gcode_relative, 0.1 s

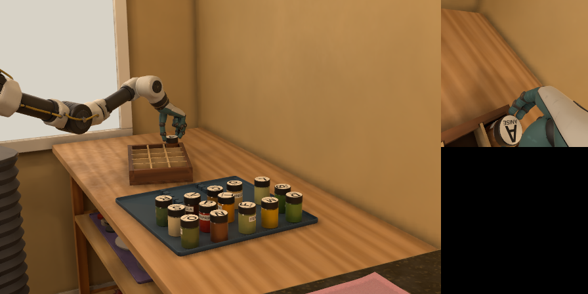R 750 -212 90, 0 0 -100, 99 -13 0, 49, tips 16 14 125, 24 79 126, 7 79 126, -10 43 56, -22 42 51. Base. Camera -860 -1678 637, 76 59 -26, 61 -79 -1

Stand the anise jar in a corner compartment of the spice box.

G91 G1 X-4.7 Y-12.7 Z6.4 A-0.4 B-0.2 C-1.0 S60.5
M100 (thumb) -0.9 0.7 0.0
M100 (ring) 0.0 -1.3 0.4
M100 (little) -1.1 0.8 -1.8
